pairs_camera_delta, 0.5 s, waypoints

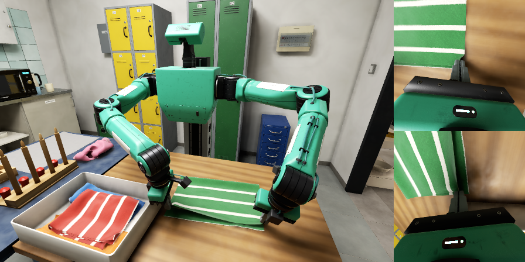R -101 257 646, 10 83 54, -19 55 -81, 1. L 215 279 588, -7 72 69, 93 30 -21, 2. Base. Camera 516, 0 -93 -38

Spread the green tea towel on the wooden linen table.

R: position x=-6 y=+2 z=+2 rotation rx=+0.1 ry=+0.0 rz=+0.0 grip=-1 | L: position x=-6 y=+3 z=+3 grip=-1 | base forward=+0 left=+0 turn_left=+0.0
